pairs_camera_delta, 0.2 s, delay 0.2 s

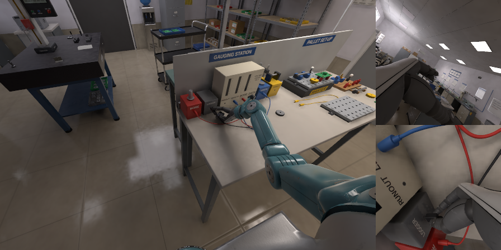R 146 -82 779, -78 -43 45, 1 72 69, 0, tips 13 38 124, 16 60 125, 7 44 63. L -417 50 -178, -49 -59 65, 82 -5 57, 96, tips 15 12 123, 21 -106 124, 4 -106 125. Base. Head -22 45. Camera 543, 0 -71 -71

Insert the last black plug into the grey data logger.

R: position x=-1 y=-2 z=+1 rotation rx=-1.1 ry=+8.2 rz=+8.8 thumb thumb_x=+3 thumb_y=+8 thumb_z=-3 index index_x=+1 index_y=-8 index_z=-2 middle middle_x=+0 middle_y=+0 middle_z=+0 | L: position x=+0 y=+0 z=+0 | base forward=+0 left=+0 turn_left=+0.0
